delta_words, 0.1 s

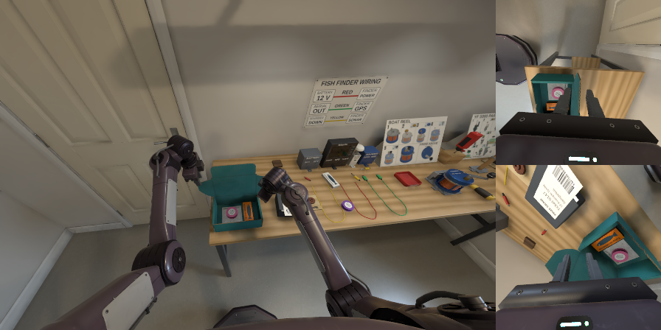R 80 596 434, -4 90 43, -59 32 -74, 30. L -215 554 470, 6 99 14, -11 -13 98, 30. Base. Camera 784, 0 70 71, 100 0 0

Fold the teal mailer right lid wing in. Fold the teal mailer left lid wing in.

R right 13 up 11 away 5 ccw 8 tipright 3 L near 1 tipaway 0 B500500500
